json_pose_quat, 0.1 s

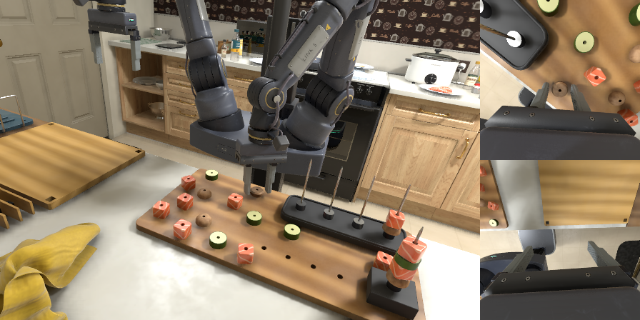R 330 -339 261, 0 0 -100, 0 -100 0, 110. L 391 98 37, 9 6 -99, 57 -82 0, 43. Base. Camera 976 228 421, -85 -26 -46, -34 94 9
{"right": {"position": [0.330, -0.339, 0.261], "rotation": [0.000, 1.000, 0.000, -0.001], "gripper": 0.110}, "left": {"position": [0.391, 0.098, 0.037], "rotation": [0.018, -0.953, -0.297, -0.050], "gripper": 0.043}, "base": [0.000, 0.000, 0.000]}

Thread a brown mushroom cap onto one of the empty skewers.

{"right": {"position": [0.331, -0.339, 0.261]}, "left": {"position": [0.390, 0.097, 0.038], "rotation": [0.040, -0.946, -0.295, -0.127]}}
